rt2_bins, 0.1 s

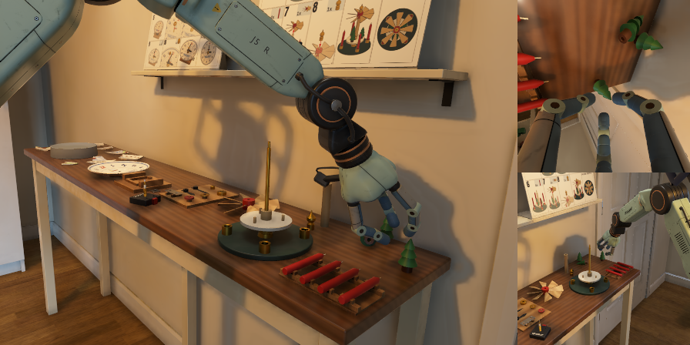R 577 -330 80, 49 -29 -82, 71 -42 57, 29, tips 0 -23 147, 20 12 147, -19 11 147. Base. Camera -22 -582 305, 71 67 -22, 69 -72 4

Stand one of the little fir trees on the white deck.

0 130 126 123 128 128 128 203 128 128 128 128 128 128 128 128 128 128 128 128
